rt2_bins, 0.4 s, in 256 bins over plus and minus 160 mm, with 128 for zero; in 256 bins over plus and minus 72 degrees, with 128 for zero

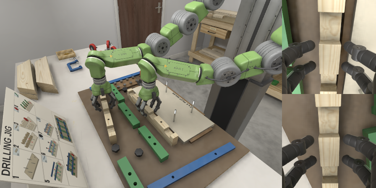R 673 -234 928, 0 0 -100, -98 21 0, 42, tips 18 -29 146, 18 29 147, -18 29 147, -18 -29 147. L 496 -91 923, 0 0 -100, -100 -1 0, 42, tips 18 29 147, 18 -29 146, -18 -29 146, -18 29 146. Base. Camera 828 400 1481, -40 -68 -61, -86 52 -1

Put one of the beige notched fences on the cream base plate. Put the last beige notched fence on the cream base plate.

0 128 128 126 128 128 127 170 128 128 128 128 128 128 128 128 128 128 128 128 128 128 128 128 128 128 171 128 128 128 128 128 128 128 128 128 128 128 128 128 128 128
